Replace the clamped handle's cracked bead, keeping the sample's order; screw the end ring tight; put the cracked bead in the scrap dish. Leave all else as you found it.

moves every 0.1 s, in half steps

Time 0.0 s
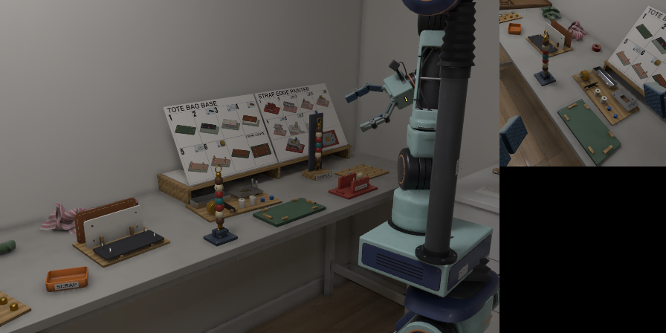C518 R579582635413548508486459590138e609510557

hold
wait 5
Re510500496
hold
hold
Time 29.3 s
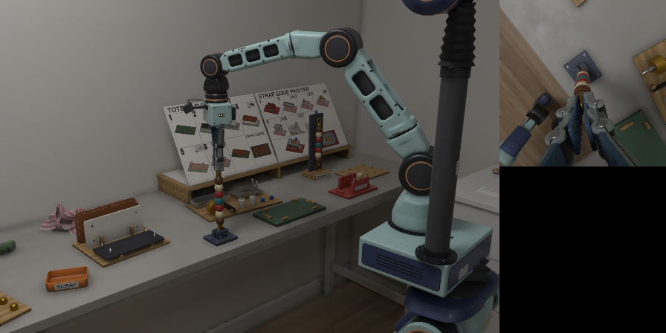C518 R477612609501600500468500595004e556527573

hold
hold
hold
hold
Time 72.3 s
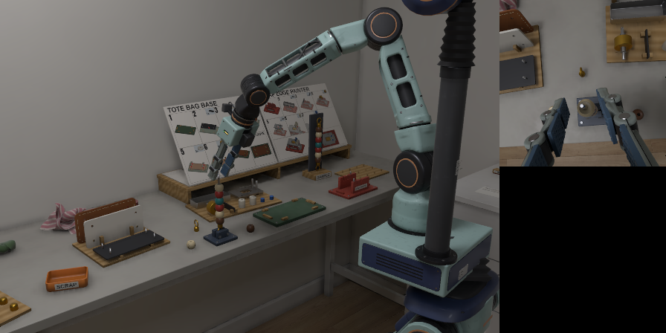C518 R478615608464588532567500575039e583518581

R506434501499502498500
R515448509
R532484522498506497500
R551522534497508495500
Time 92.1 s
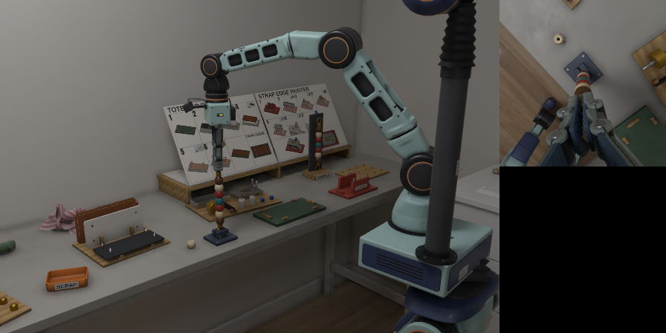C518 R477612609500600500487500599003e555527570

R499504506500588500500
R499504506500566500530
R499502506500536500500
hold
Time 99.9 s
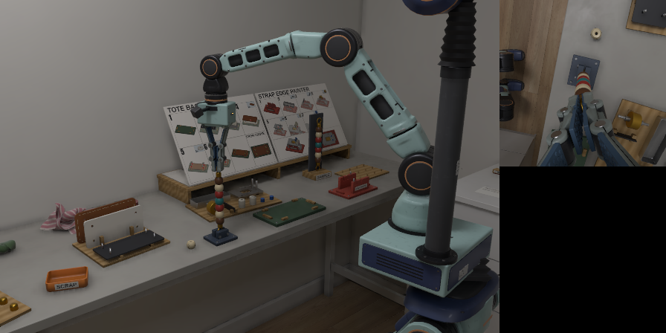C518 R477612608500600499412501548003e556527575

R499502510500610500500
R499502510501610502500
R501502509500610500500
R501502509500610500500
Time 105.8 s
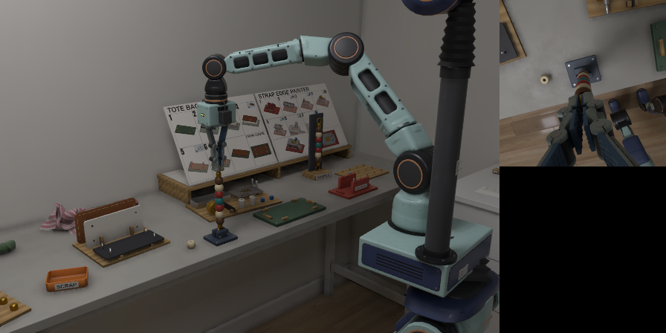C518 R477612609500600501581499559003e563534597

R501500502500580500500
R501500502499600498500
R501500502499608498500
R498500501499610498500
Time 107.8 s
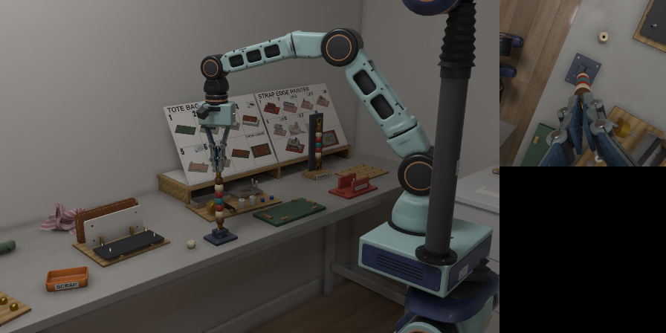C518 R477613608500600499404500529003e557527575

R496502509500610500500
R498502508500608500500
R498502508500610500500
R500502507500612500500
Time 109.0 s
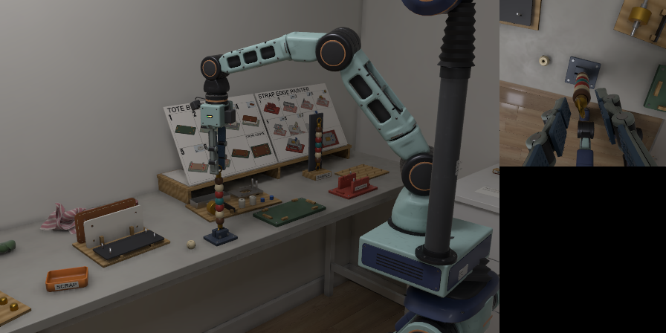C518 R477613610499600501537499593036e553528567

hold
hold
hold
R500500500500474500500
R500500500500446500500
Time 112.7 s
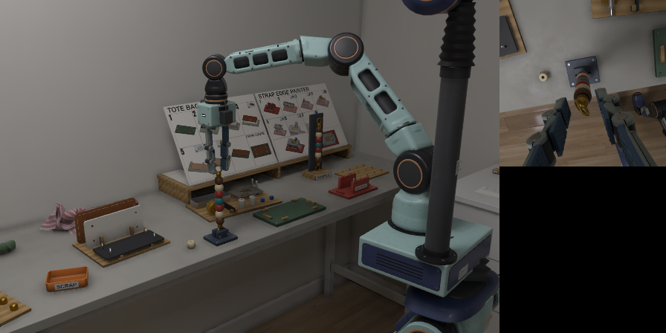C518 R477613610500600501572499569036e563534598

R500500500
hold
hold
hold
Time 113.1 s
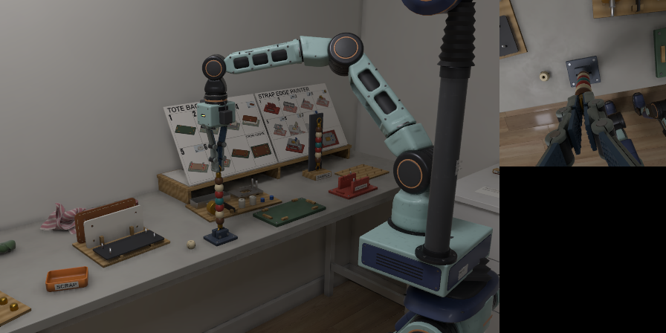C518 R477613609500600501572499569004e563534598

hold
hold
hold
hold
hold
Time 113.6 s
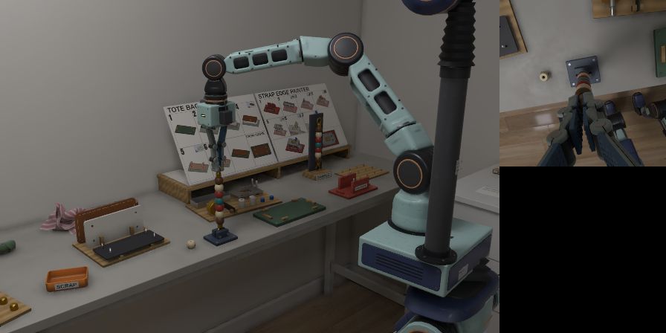C518 R477613609500600501572499569003e563534598

R503500501500528500500
R503500501500556500500
R503500501500582500500
R501500502499602498500
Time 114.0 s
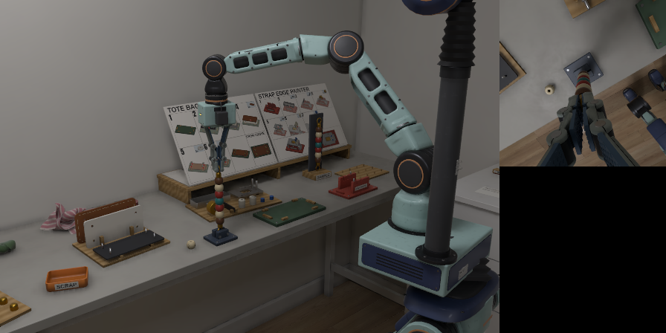C518 R477613610500600501596500528003e563533595

R500500500499608498500
R500500500499610498500
R497500499500610500500
R497500499498610501500
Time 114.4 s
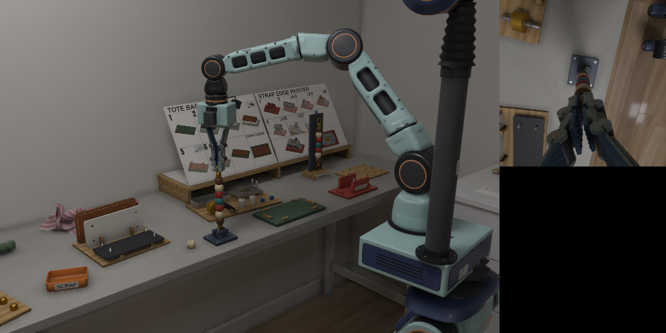C518 R478613609501600501586500448003e561531590

R496500500498610501500
R496500500500610500500
R494500501500610500500e494500487
R494500501500612500500
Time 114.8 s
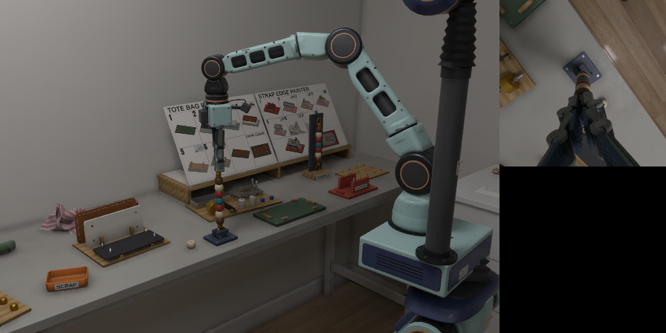C518 R478613609501600500519500402003e560529586

R492500502500612500500
R493500504500612500500
R491500505500610500500
R493500507500610500500
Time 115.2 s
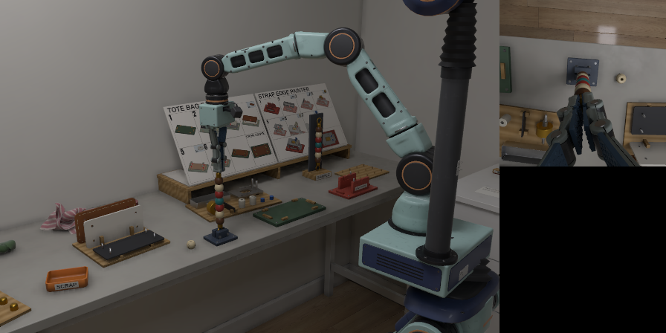C518 R478613609501600500440500420003e559528581

R493500507500610500500
R494500509498612501500
R494500509498610501500
R495502510500610500500
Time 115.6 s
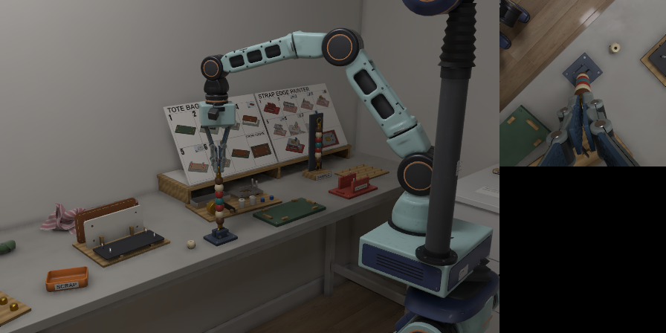C518 R477613608500600499400500491003e558528577

R496502509500610500500
R496502509500610500500
R497502511500610500500
R499502510500612500500
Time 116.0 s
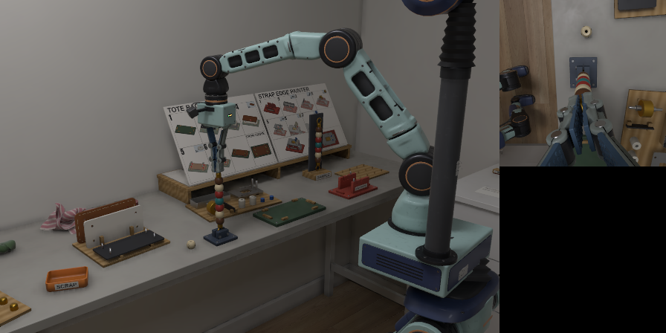C518 R477613608500600499426500568003e556528573

R499502510500612500500
R501502509500606500500
R501502509500590500500
R501502506502570499530
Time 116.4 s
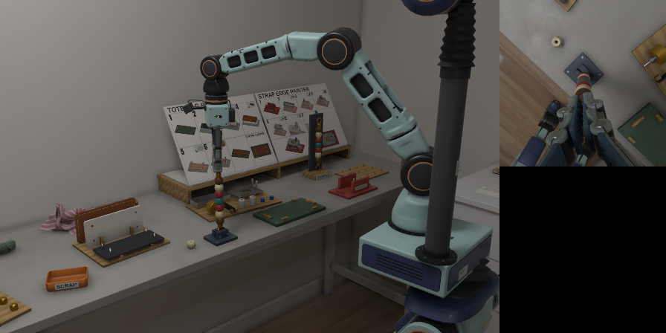C518 R477613609499600500490500600003e554528569

R501502506502538499500
R501502506500512500500
hold
hold
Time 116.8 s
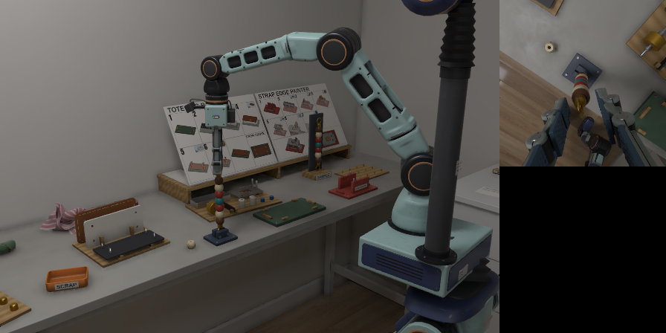C518 R477613610499600500501500600036e554528569

hold
hold
hold
R500500500500476500500
R500500500500450500500
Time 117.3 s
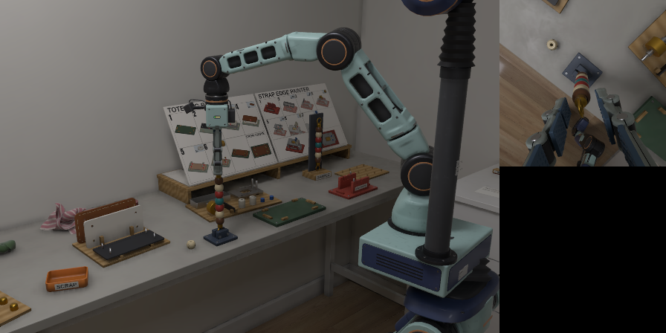C518 R477613610499600500489500599036e554528569

R500500500500428500500
R500500500501408502500
R500500500501402502500
R502500499502400499500
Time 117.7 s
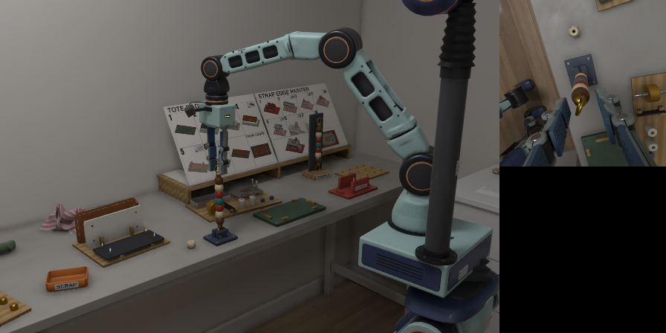C518 R477613610499600500429500570036e555528572

R500500500502398499500
R500500500500400500500
R500500500500400500500e510500524
R500500500501400502500
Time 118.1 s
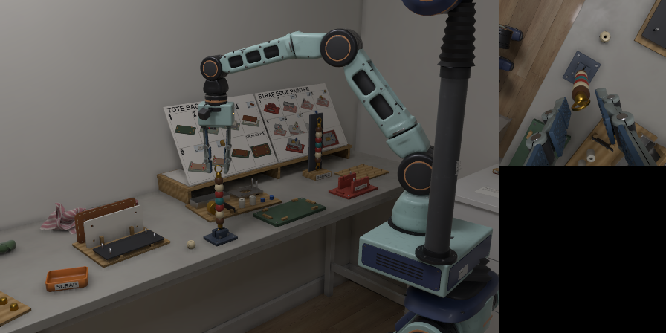C518 R477613609500600500400500501036e557528576

R500500500500400500500
R500500500500400500500
R500500500500400500500
R500500500500402500500
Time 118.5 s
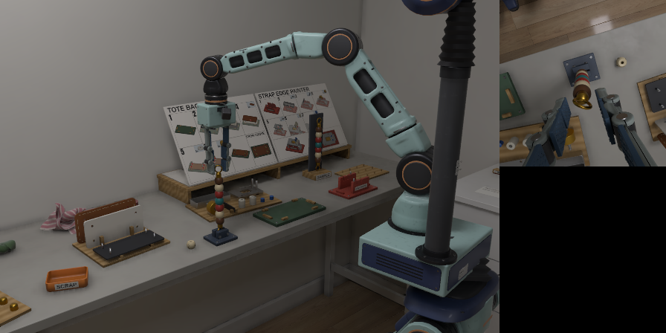C518 R477613609500600500427500432036e558528580

R500500500500420500500
R500500500500440500500
R500498500500466500500
hold
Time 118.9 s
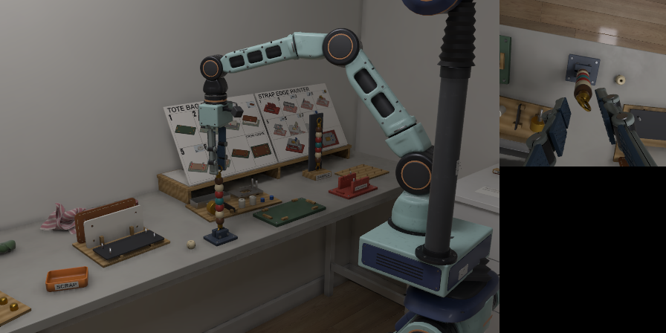C518 R477613610501600500457500410036e559529582

R500500500
R500500500500500500464
hold
R500500500
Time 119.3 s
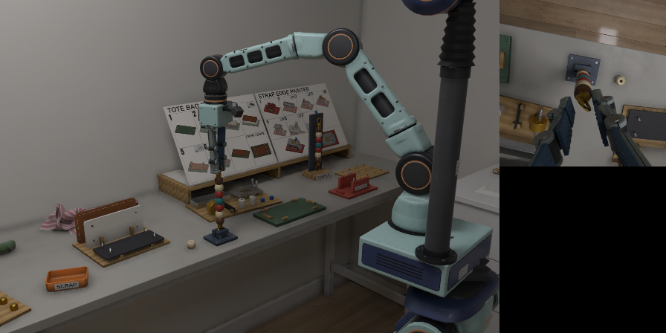C518 R477613610501600500457500410019e559529582

hold
hold
hold
hold
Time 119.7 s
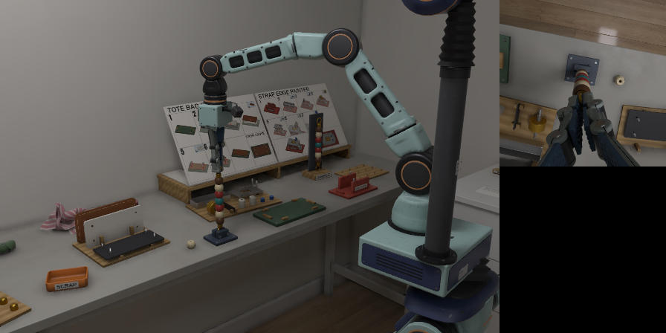C518 R477613609501600500457500410003e559529582

hold
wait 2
R502500503500526500500
R502500503500552500500
R501500502500560500500
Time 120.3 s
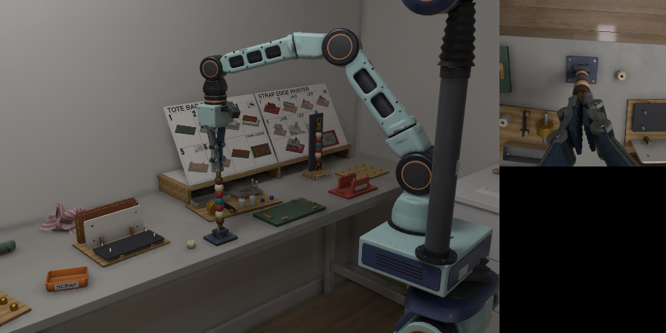C518 R477613609501600500441500419003e558529581

R501500502500560500500
R501500502500556500500
R501500502498552501500
R500500500498552501500
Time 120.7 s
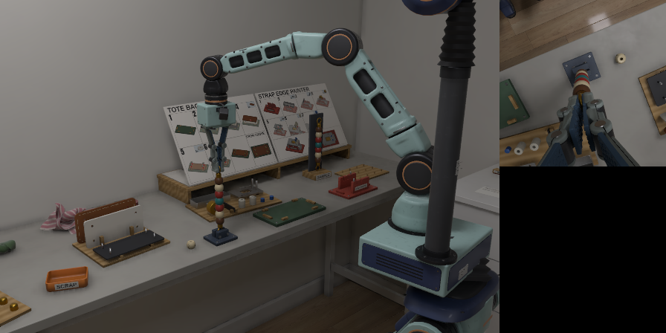C518 R477613610500600500413500450003e558528579

R500500500500552500500
R500500500500550500500
R500500500498550501500
R498500501498552501500
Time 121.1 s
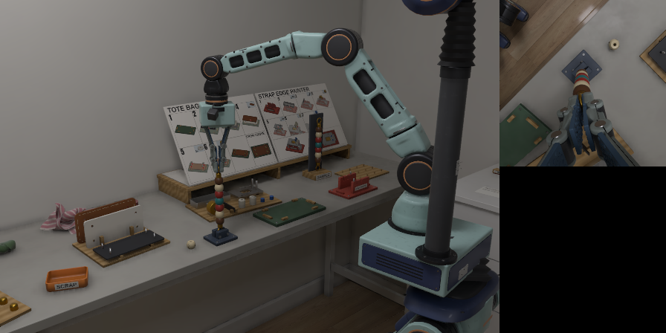C518 R477613610500600500401500486003e557528577

R497500499498548501500
R497500499498532501500
hold
hold
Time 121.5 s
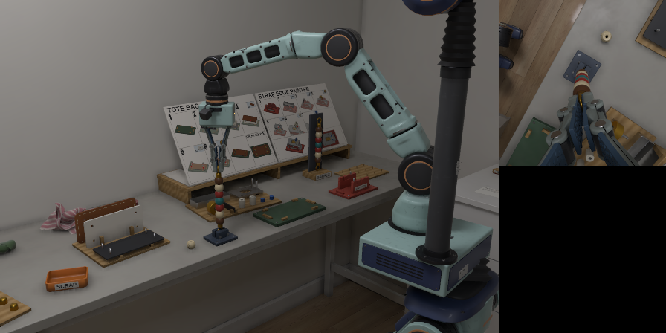C518 R477613610500600500400500509003e557527576

R497500499498502501530
hold
hold
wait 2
R497500499
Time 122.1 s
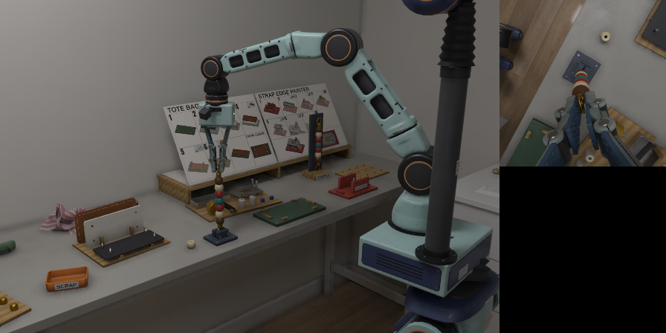C518 R477613610500600500400500509014e557528576

hold
hold
R500496500
R500478500
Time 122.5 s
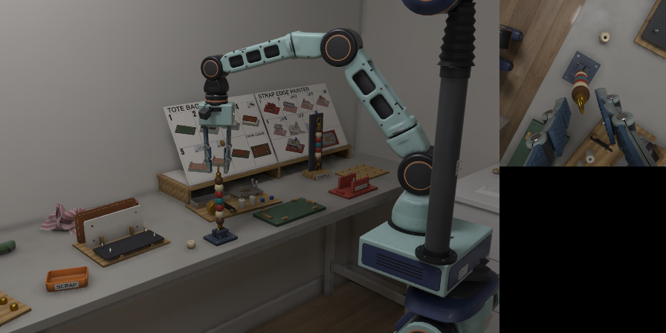C518 R477613610500600499400500510036e557528576

R500458500
R500442500502494499500
R499434498502486499503
R498446497504470500500
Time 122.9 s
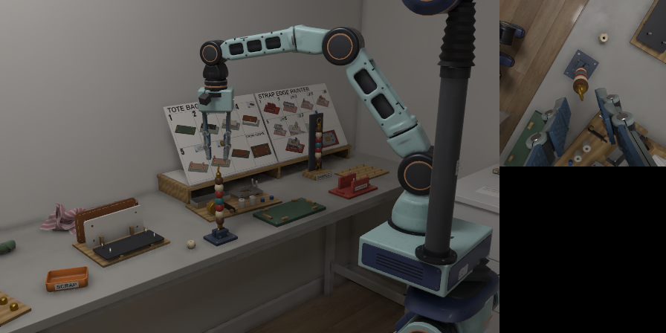C518 R477601609500600500400500505036e558527575

R498462497507454500500
R495478496507446500500
R495488496506446499500
R494496499506446499500
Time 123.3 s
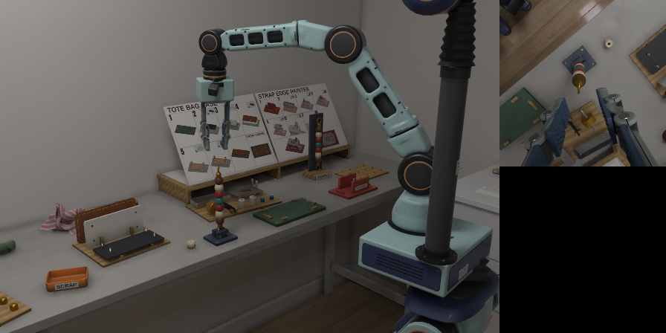C518 R476595609499600505405501468039e559526575

R493500497507444500500
R495502496507446500500
R495504496507446500500
R495508496507444500500
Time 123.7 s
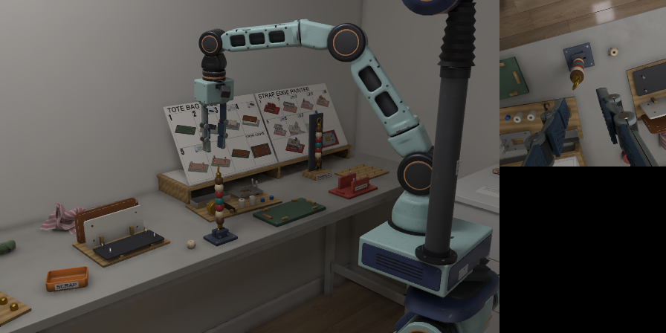C518 R475596608497600509427504432039e561525574

R494510494507446500500
R493514493507446500500
R491518494507446500500
R492520495509446499500
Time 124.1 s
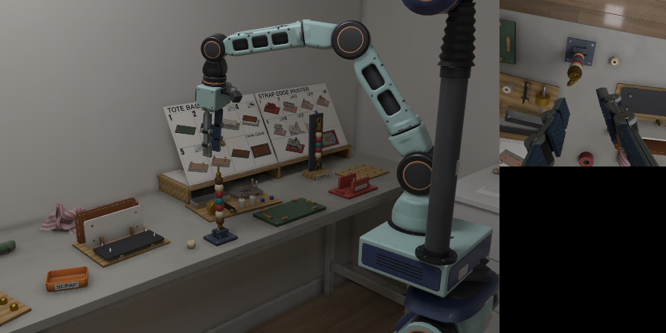C518 R473599607493599512461508408039e563524574

R491522494509446499500
R490526492509446499500
R491528494509446499500e507500512
R490528492508444498500
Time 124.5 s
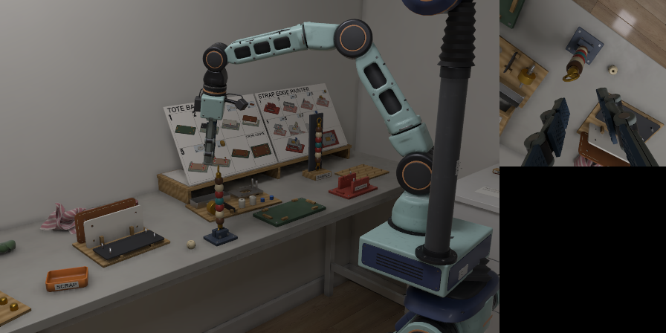C518 R471604605488598515501515401039e564523575

R491528494510446496500
R490530492511446498500
R492530491511446498500
R493528493511448495500
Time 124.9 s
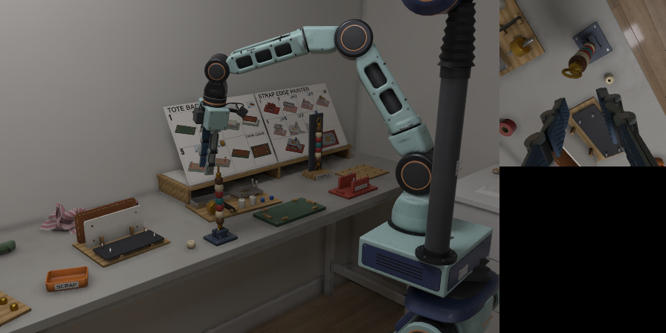C518 R469611604485597516541521411039e564524577

R490528492513446494500
R490530492513446494500
R491530494513448494500
R491528494515448493500
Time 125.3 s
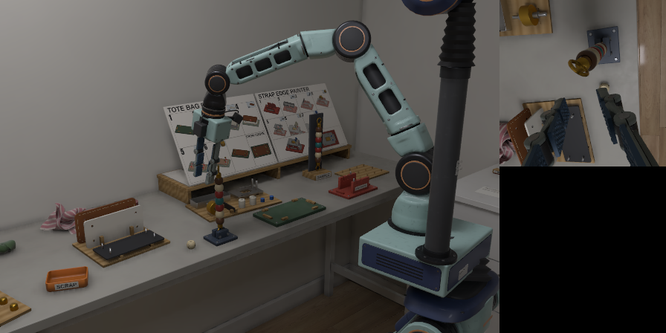C518 R467617602482597519574525437039e563525579

R490528492516446495500
R490530492516448495500
R491530494515448493500
R490530492516448492500
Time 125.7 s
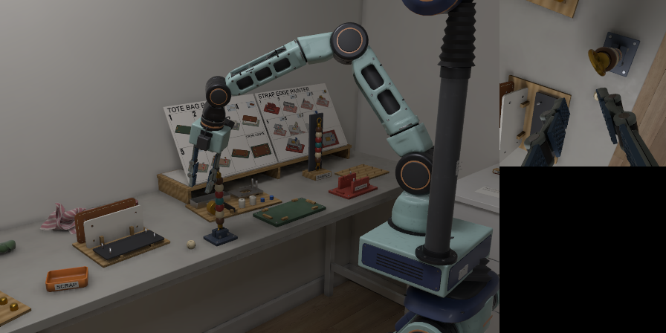C518 R465624600479595522593526475039e561526580

R490528492517448494500
R492528491517448494500
R491528494516448495500
R491530494516448495500
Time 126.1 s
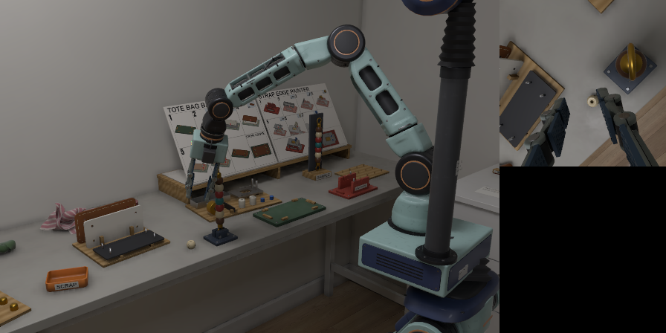C518 R463630599475594525596521517039e560528582

R490530492517448494500
R490530492517448494500
R490530492516450495500
R490534492516448495500
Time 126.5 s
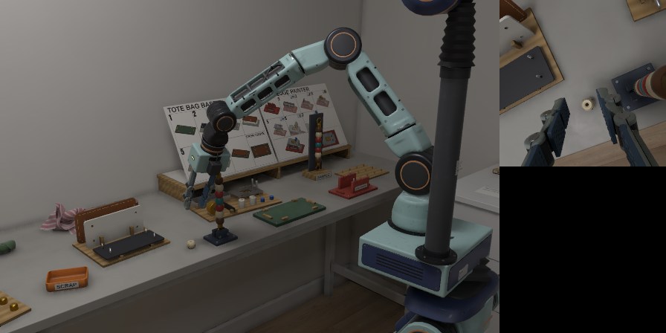C518 R461637597470592525583512555039e558530584

R488540488517448494500
R485554488516454495500
R485562488512462497500
R490554492508476498500
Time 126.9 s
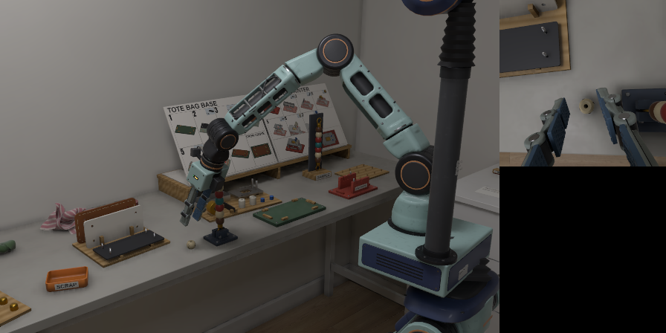C518 R457648595465591524559501581039e554534586

R498540497
R499522498
hold
R501500502
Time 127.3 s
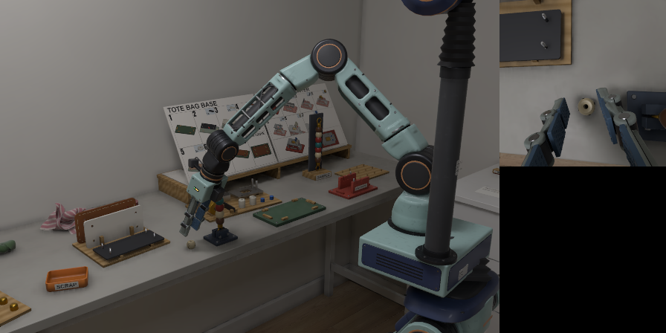C518 R457654594465590524556499583039e551537586

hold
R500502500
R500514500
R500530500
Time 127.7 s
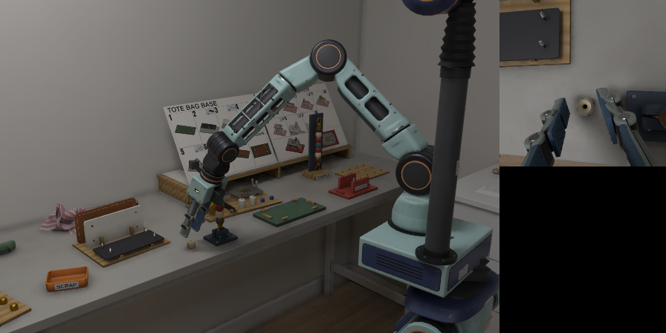C518 R457656594465590524556499583039e550537586

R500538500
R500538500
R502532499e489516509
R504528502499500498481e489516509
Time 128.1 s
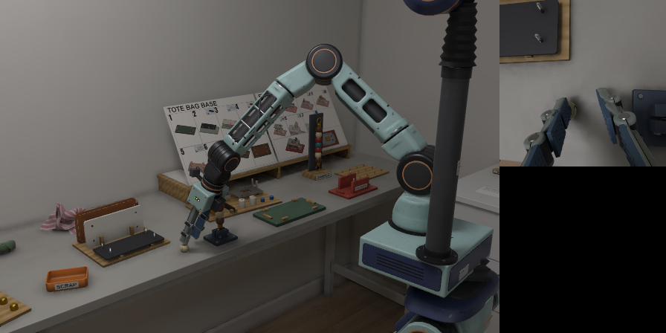C518 R457660594463590524555501583039e547540586

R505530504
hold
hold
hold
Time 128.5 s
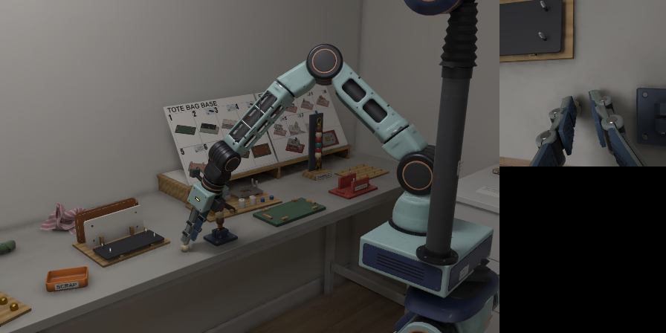C518 R456660593462590522555503583020e548540587

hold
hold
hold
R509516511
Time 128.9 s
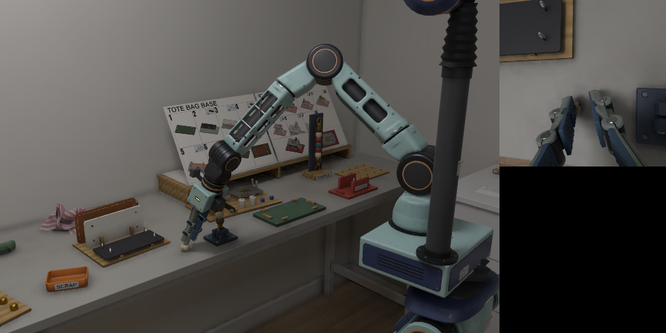C518 R456660593462590522555503583020e548540587

R506502510505502492519
R499496503
R491488494503500498500
R487484482
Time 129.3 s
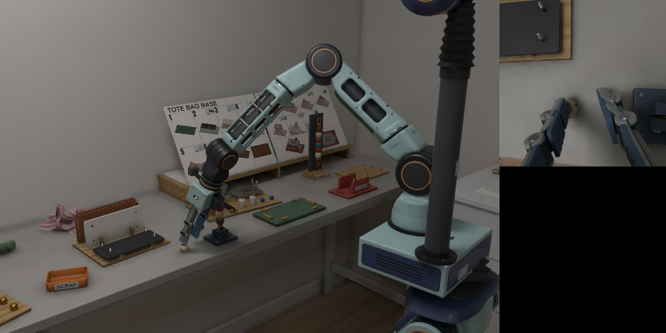C518 R456659593464591523555500583039e548540587

R485486479
R489494486
hold
R500500500
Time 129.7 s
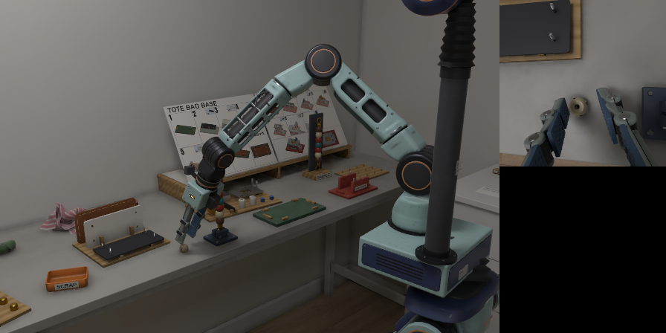C518 R454658590465590524556500583040e547540585

hold
R499502498
R493514493
R488526488
R492534491
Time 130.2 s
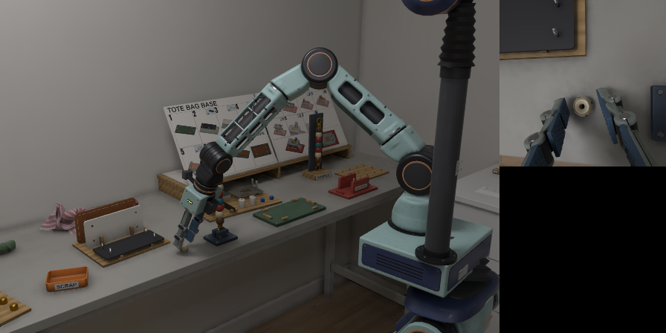C518 R453661589465591524556500583040e545542585

R498530497
R499518498
R500506500
hold
R501500502500500500481
